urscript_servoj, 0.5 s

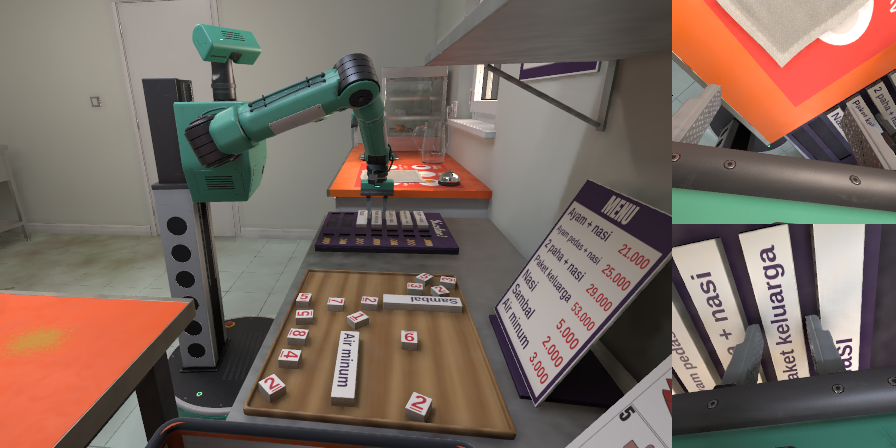R joints 112 11 -129 100 110 -54 173, 540 -17 43, 0 0 -100, -99 12 0, 40. L joints 102 52 -84 111 -77 102 -84, 520 242 254, 0 -1 -100, 56 -83 0, 110. Torso joints 566. Base. Camera 376 -1247 424, 2 95 -32, 100 -2 -2
servoj([1.9626, 0.1835, -2.2519, 1.7498, 1.9138, -0.9405, 3.0143]) # right
rq_move(162) # right
servoj([1.7869, 0.9003, -1.4629, 1.9453, -1.3372, 1.7724, -1.4705]) # left
rq_move(0) # left
set_torso([0.566])
set_base([0.000, 0.000, 0.0000])

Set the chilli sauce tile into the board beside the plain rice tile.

servoj([2.0066, 0.3018, -2.2385, 1.8135, 1.9088, -0.9898, 2.8791]) # right
rq_move(148) # right
servoj([1.7873, 0.8986, -1.4631, 1.9449, -1.3371, 1.7728, -1.4692]) # left
set_base([0.000, 0.000, 0.0003])
